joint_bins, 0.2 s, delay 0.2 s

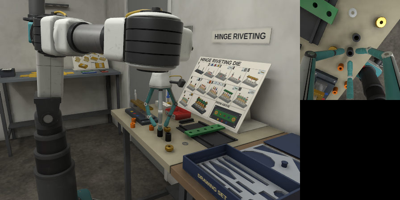R joints 91 71 -90 126 -94 88 52, 383 -251 45, 0 0 -100, -100 -4 0, 33, tips 0 -23 199, 20 12 199, -20 12 199. Torso joints 279. Base. Camera 28 -931 356, 40 88 -27, 91 -42 0

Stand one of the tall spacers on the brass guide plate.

123 127 126 127 123 123 128 49 128 128 128 128 128 128 128 128 128 128 128 128 128
